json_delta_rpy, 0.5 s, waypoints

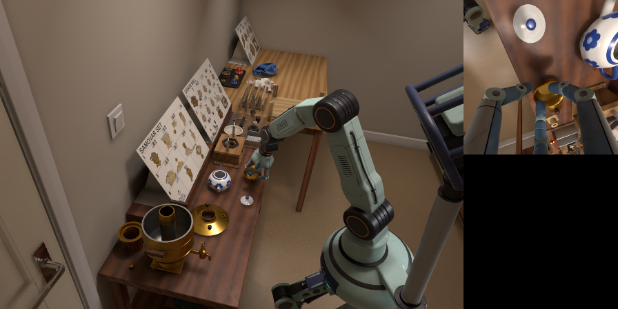R 222 -421 81, 10 -21 -97, 40 -89 23, 31, tips 0 -24 147, 20 12 146, -20 11 146. Base. Camera 580 656 1039, -17 -78 -61, -98 17 6

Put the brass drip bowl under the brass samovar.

{"arm": {"position": {"x": -13.5, "y": -28.8, "z": -16.4}, "rotation": {"roll": -0.7, "pitch": -0.2, "yaw": -1.6}, "thumb": {"thumb_x": 0.0, "thumb_y": -0.1, "thumb_z": 0.0}, "index": {"index_x": 0.1, "index_y": 0.0, "index_z": 0.0}, "middle": {"middle_x": -0.1, "middle_y": 0.0, "middle_z": 0.0}}, "base": {"forward": 0.1, "left": 0.0, "turn_left": 0.0}}
